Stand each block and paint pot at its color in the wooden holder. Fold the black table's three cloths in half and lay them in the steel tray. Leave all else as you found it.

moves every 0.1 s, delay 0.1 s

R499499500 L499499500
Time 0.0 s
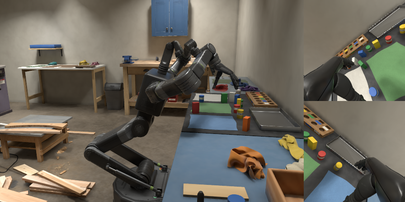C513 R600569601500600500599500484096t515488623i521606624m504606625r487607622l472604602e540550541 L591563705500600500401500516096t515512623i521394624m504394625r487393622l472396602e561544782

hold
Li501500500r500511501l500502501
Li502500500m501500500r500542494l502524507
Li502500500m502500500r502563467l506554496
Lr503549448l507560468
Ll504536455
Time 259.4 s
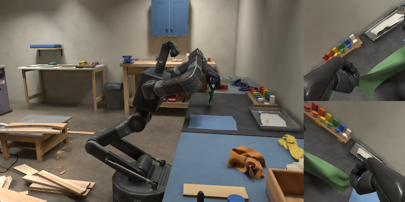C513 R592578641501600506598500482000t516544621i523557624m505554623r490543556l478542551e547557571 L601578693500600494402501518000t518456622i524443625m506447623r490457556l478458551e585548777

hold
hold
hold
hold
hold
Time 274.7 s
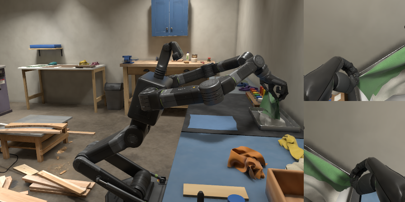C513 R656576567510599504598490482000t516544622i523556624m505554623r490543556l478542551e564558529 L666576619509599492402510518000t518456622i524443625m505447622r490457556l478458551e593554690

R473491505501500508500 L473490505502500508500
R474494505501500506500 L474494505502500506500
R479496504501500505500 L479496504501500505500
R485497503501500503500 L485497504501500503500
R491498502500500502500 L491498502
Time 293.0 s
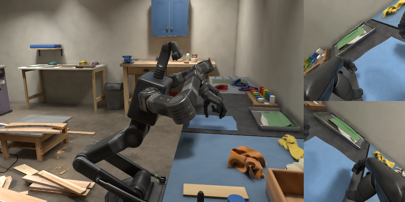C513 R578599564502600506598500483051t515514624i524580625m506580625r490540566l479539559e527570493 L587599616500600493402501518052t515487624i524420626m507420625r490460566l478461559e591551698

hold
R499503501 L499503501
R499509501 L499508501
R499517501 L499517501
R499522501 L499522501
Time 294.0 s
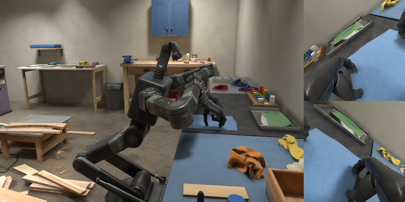C513 R578611564501600506598500483052t515514624i524580625m506580625r490540566l479539559e526575492 L586611616500600493402501518052t515487624i524420626m507419625r490460566l478461559e593558696

hold
hold
R499499501
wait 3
R500500501 L499501501
R500502501 L499503501
R500503501 L499504501
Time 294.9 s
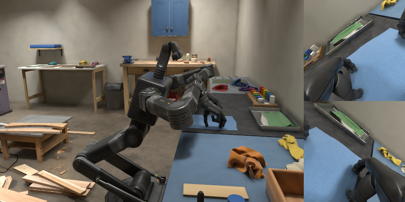C513 R578612564501600506599500483052t515514624i524580625m506580625r490540566l479539559e526575492 L586612616500600493402501518052t515487624i524420626m507419625r490460566l478461559e593559696

L499504500
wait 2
R500499501
hold
Lt501500500
R500500501 L499502501
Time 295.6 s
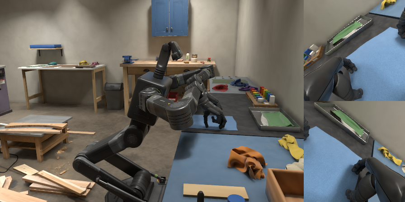C513 R578613565501600506598500483051t515514624i524580625m506580625r490540566l479539559e526576492 L586613616500600493402501517052t515487624i524420626m506420625r490460566l478461559e594559696

R500501501
R500502501m501500500 L499503501
R500503501 Lm499500500
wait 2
R499503501m501502501
Rt499501500
Rt499501501 L499503501t502500501m500500501
Rm500503502
hold
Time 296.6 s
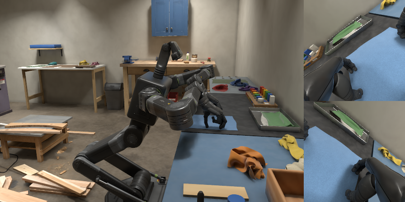C513 R578613564502600506598500482051t515513625i524580625m506579625r490540566l479539559e526576492 L586613616500600493402501518052t514487625i524420626m506420625r490460566l478461559e594560696

Lt502500500
R499504501 Lm501500500
Rm501504501
L499503501501500501500t503500500
Rt499501499
hold
Rm501504502 Lt502499500
Rm501505502 Lm499500501
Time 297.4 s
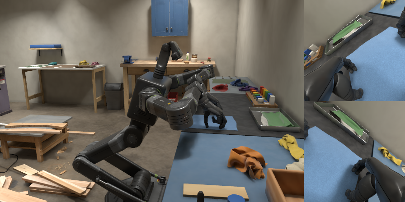C513 R578613564502600506598499482052t515513624i524580625m506579625r490540566l479539559e526576492 L587613616499600494402501518052t515487624i524420626m507420625r490460566l478461559e594560696

hold
Rt498501500
Rm501506502
hold
L499503501500499501500
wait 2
R500504501t500505500i500498500m500500501 Lt501496500i500502500m500502501
Rt500514499i499493500m500494500r500500498l500500498 Lt501487498i499507499m500506499r500499498l501500499
R500503501t501523497i499489499m500490498r500500497 Lt501478496i499511498m500510498r500500497l501500497
Rt501523496i499490499m500490498r500500497l501500497 Lt501480496i499510498m499511498r500500497
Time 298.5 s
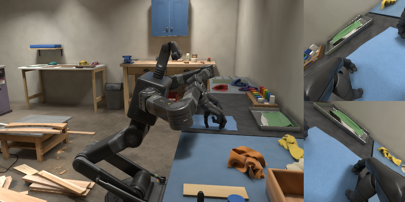C513 R579613564502600506598499482049t515514624i524578625m506578625r490540565l479539559e527576492 L587613616500600494402501517047t516483624i523423625m507420625r490460566l478461559e594560696

Rt501517496i500493498m500489498r500500497 L498503501t500490498i500506499m499511498r500500497l501500497
Rt500504500i500496500m500492500r500500497l501500498 L496503501t499515503i501493501m500501501r500500502l500500502
R498498501500500500500t499484503i501506501m500503502r500501503l500500502 L498499501500500500500i501491502m500498502r500500502l500500502
Rt499481503i501510501m500507502l500499503 Lr500500502
Rt499485502m500508502 Lt499510501m500498502r500500502l500500502
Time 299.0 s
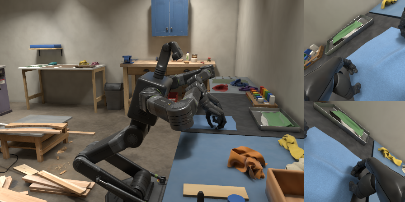C513 R579613564502600506598499483029t515527623i524571625m506572624r490540563l479539557e527576492 L587613616500600494401501517038t515478624i524425625m506425625r490460564l479461558e594559695

Rm500507501r500500502l500500502 L500500501t500507501
Rm500506501
Lm500497501
R500501501t500502500i500497500m500499500 Lt499500500i500501500m500500501
R500502501t501507499i499498500 L499502500t500490499i500505499m500504499r500500499l500500499
R500503501t501515498i499494500m500494499r500500497l500500498 L499503500t501481496i499509498m500508497r500500497l501500497
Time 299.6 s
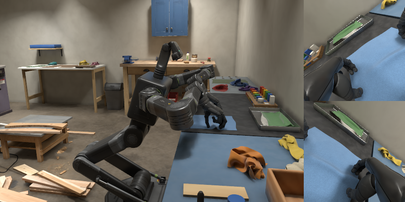C513 R579613564502600506598499483043t515518624i524575625m506577625r490541566l479539559e527576492 L587613616500600494401501517044t515484625i524424626m506425626r490460566l479461560e594559696

Rt502524495i499491499m500490498 Lt502475494i499512497m500512496
R499503501t502521495i499491499m500488498r500500497l501500497 L500503501t502481496i499507499m500508498r500500497l501499497
R498503501t501510497r500500497 L500502501t501495499m500503500r500500497
R497503501t498481504i501507501m500503502r500500502l500500502 L498502501t499505502i500501501m500501501r500500497l500500498
R499499501500500500500t498478505m500506502r500500502 L499499501t499507503i501500501m500500502r500500497l500500498
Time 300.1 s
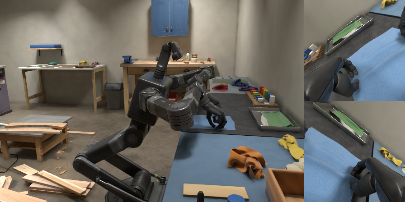C513 R580613564503600506598499483011t517541619i523565624m507569623r490541562l479539556e527576492 L587614616500600494401501517011t516462620i523436623m506436622r490460562l479460556e594560695

Rm500506502 L499499501500500500500t499504502r500500497l500500498
Rt499490501m500506502r500500502 Lt500501501i500501500m500502501l500499498
Rt500492501 Lt500499500i500502500m500502500r500499498l500499498
Rt500492501m500505502 Lm500502500
Lr500499499l500499499
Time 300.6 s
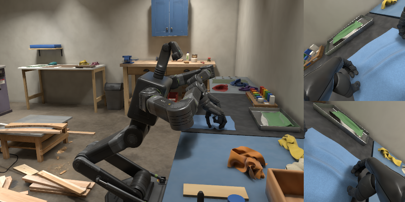C513 R580613565503600506598498483037t515521624i524574625m506573625r490540566l479539559e527576492 L587613616500600494401502517016t515467623i523437624m506436624r490460558l479459552e594560695

Rt500494501 Lt500501501r499498500
Lt500502501i500499501m500501501r499499501l500500501
Rt500501500m500501500 Lt500499500i500501500m500503500r500500502l501501503
R499502501t500511498i499496500m500495499r500500498l500500499 L499502500t501493498i499504499m500505499r500500501l501501502
R499503501t501520496i499491499m500491498r500500497l501500497 L498503500t500495499r500499499l500500499
Rt502524494i499489498m500488497 Lt500499500i500501500m500503500r500499498
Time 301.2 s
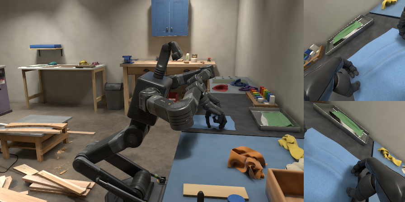C513 R580613565503600506598499483034t515523624i523571625m506572625r490540565l479539559e527576492 L588613616501600493401502517010t516463622i523439624m506437624r490458559l479459554e594560695

Rt501515496r500500497l501501497 L497503501t499504501i501499501
R498503501t500502500i500497500m500494499r500500497 L497503501m500501501r500500501l500500501
Rt499494503i501501501m500498501l500500498 Lt499504501i500498501r500501502l501501502
R498503501t499493503m500500502r500500497l500500498 Lt500504501r500501503l501501503
Rt499494502l500500498 Lr500501503
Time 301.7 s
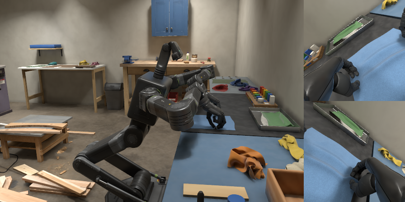C513 R580614565503600506598498483009t516539621i523562624m507563623r491540561l479540555e527577492 L588613616501600493401502517011t515465623i523439625m506437624r490458559l478459553e594560695

R498504501r499501498l500501499 Lt500504501l500500502
Rt499495502r499501500 Lt500501500i501500500m500502500r500501502l500500502
Rt499492502i500503501m500503502r500500502l500500502 Lt500496499i500502499m500504499r499500500l500500501
Rt499488502i500506501m500506502l500499505 Lt501491498i499505499m500507499r500499498l500499498
Rt499487502i500507501m500507502r500499505 Lt501490497i499505498m499507498r500500497
Rt499486502m500508502l500500503 Lr500499497l501499498
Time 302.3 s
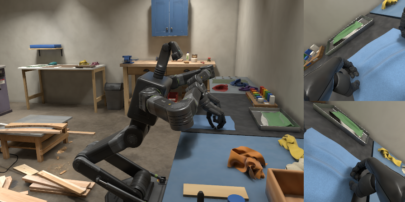C513 R580614565503600506598498483012t516536622i523564624m506563623r490541560l479540555e527577492 L588613616501600493401502517007t516462622i523441624m507438624r490459561l478460556e594560695

R498503500t499485503i501507501m500509503r500500504l500500502 Lt499511504i501494502m500498502r500501506l501503504
Rt499484503i501507501m500509503r500500502 L497503501t499513504l501503504
R500499501500500500500t499483503i501506501m500509503 L500499501500500500500m501496503
Rt499483503i501504501m500509503r500500501 L500500500t499510502i501496501m500496503l500500501
Rt499484502i500499500m501508502 Lt499509502i501496501m500495503l500499501
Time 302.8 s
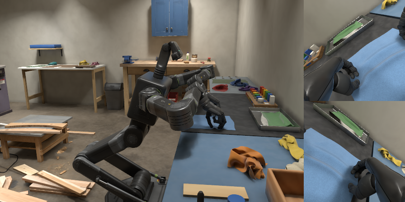C513 R580613565503600506598498483030t515525624i524572625m506569625r490540566l478539559e527576492 L588613616501600493401502517010t516465623i523439625m506440624r490460566l479462558e594560695

Ri500497500 Lt499508502i500498500
R498502500 Lt499508502m501493503l500499501
Rt500497501i500498500m500501501 Lt499504502i500503500m501497502
Rt500504499i499498499m500498499 L499502501t500496499i500504499m500502499r500500499
R498503501t501515497i499494499m499493498r500501498l501500499 Lt501486496i499508498m499507498r500500497l500500498
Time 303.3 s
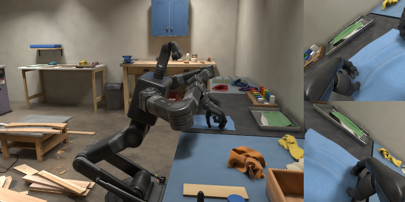C513 R580613565503600507598498483036t515520625i524570626m507573626r490540566l478539559e527576492 L588613615501600493401502516013t515467624i524438626m506439625r490460566l479461559e594560695

R499504501t501523494i499490498m499489497r500500497l501500497 L499503500t502481493i498509497m499510496l501500497
Rt502525493i499490498m499489497r500500497 L500503500t501485495i499506498m500507497r500500497
Rt501518495r500500497l501500497 Lt500495499i500501500m500504499r500500497l501499497
Rt500502500i500498500m500497500r500500497 L498503501t499500501i500499501m500502500r500500497
R498502500t499494503i500501501m500499501r500500497l500500498 Lt499502501i500498501r500500497l500500498
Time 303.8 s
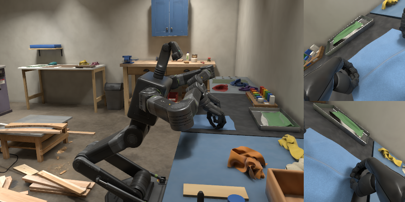C513 R580614565503600506598498483002t517544619i523559623m506563623r490540562l479539556e527577492 L588613615501600493401502517000t517457622i523445624m506444624r490460562l479460555e594560695

R498503500t499492503m500500501r500500497l500500498 Lt499503501r500500497l500500498
Rt499493503l500501498 Lt498504501m500501500r500499498l500499498
R498504501i501502501m500500502r499501498 Li501499501m500500501l500499500
Rt499494502r499502500l500501500 Lt498504501i501498501r500499501l500500501
Rr500501501l500500501 Lt498503501i500499500r500500503l500501502
Rt499493502i500502501m500502502 L498504501t499498500i500501499m500502500r500500502
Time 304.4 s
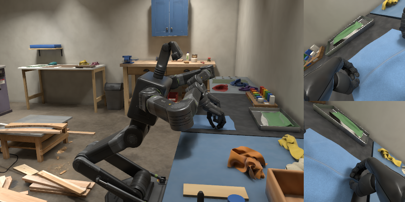C513 R580614565504600506598497483007t516539622i523559624m506562623r490541559l479541553e527577492 L588613615502600493401503517002t517460623i523443625m506444624r490459559l478459554e594560695

Rt499491502i500505501m500503502r500498503l500500503 Lt499496499i500502499m500503500r499499499l500500499
R498504501t499489502i500507501m501505502r500498504l500499504 Lt499495498i500503499m500503499r500500497
R498504500t499488503i501507501l500499502 L498503501r500499497l501499498
Rt499487503i501507501m501505502r500500502l500500502 Lt499497499r500499498l501499498
R498503501t499486503i501506501m500506503r500500502l500500502 L498503501t499496499r500499498l500499498
